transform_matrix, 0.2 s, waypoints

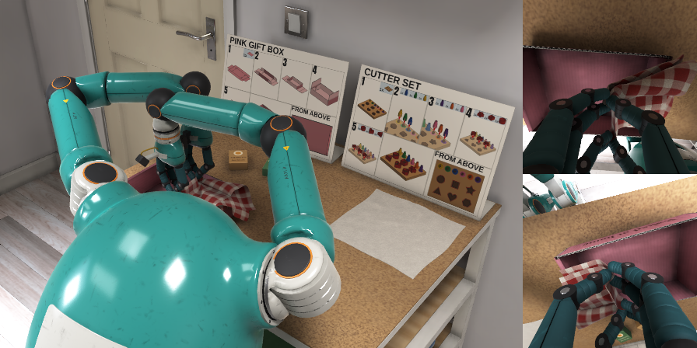R 345 259 108, 9 1 -100, 28 96 4, 0, tips 0 -6 144, 12 5 146, -12 6 146. L 429 258 106, -5 0 -100, -5 -100 0, 0, tips 0 3 143, 12 -8 142, -12 -4 147. Base. Camera -549 -569 897, 71 46 -53, 55 -84 0
right matrix: -0.956 0.279 0.091 0.345 0.281 0.960 0.012 0.259 -0.084 0.037 -0.996 0.108; gripper: 0.000; thumb: 0.000 -0.006 0.144; index: 0.012 0.005 0.146; middle: -0.012 0.006 0.146
left matrix: 0.997 -0.055 -0.045 0.429 -0.055 -0.998 0.003 0.258 -0.045 -0.001 -0.999 0.106; gripper: 0.000; thumb: 0.000 0.003 0.143; index: 0.012 -0.008 0.142; middle: -0.012 -0.004 0.147
base: 0.000 0.000 0.000

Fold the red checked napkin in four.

right matrix: -0.956 0.278 0.092 0.347 0.280 0.960 0.014 0.269 -0.084 0.039 -0.996 0.100; thumb: 0.000 0.002 0.140; index: 0.012 -0.002 0.142; middle: -0.012 -0.002 0.143
left matrix: 0.997 -0.058 -0.047 0.431 -0.058 -0.998 0.004 0.268 -0.047 -0.001 -0.999 0.097; thumb: 0.000 -0.016 0.131; index: 0.012 -0.001 0.140; middle: -0.012 0.017 0.135
base: 0.000 0.000 -0.001
